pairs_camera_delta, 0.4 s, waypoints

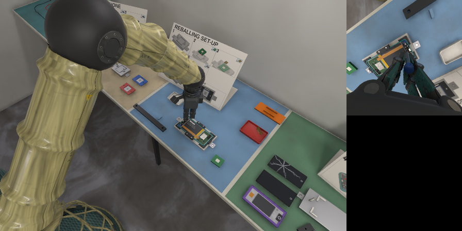R 73 -7 946, 0 58 81, 0 -81 58, 8. Base. Camera 856, -1 -58 -81

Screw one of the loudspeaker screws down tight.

position x=-1 y=+7 z=-3 rotation rx=-0.2 ry=+10.4 rz=+14.0 grip=-2 | base forward=+0 left=+0 turn_left=+0.0
